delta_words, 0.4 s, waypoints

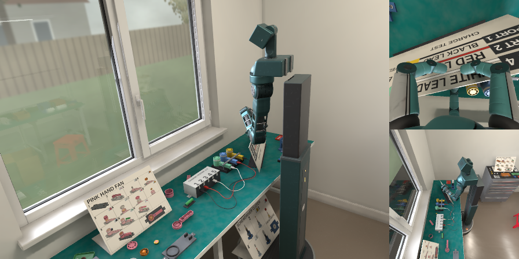R 364 876 1902, 1 100 -1, -92 1 -40, 29, tips 0 -24 137, 19 11 136, -19 11 137. Base. Camera 1803, -4 37 93, 100 10 0

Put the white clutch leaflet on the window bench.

R left 7 up 40 ccw 9 tipleft 1 open 12t500496499i506503500m493504500 B500500500
